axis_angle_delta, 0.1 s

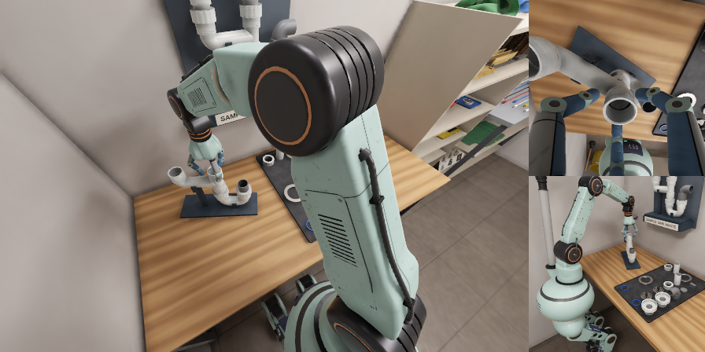R 487 138 230, 0 0 -100, -38 -93 0, 59, tips 0 -37 146, 33 20 147, -33 19 146. Base. Camera 42 174 708, 56 -30 -78, -47 -88 0

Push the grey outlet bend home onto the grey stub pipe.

position: 0.0 -0.1 1.4; gripper: 6.0; thumb: 0.0 0.0 0.0; index: 0.0 0.0 0.0; middle: 0.0 0.0 0.0
base: 0.0 0.0 0.0
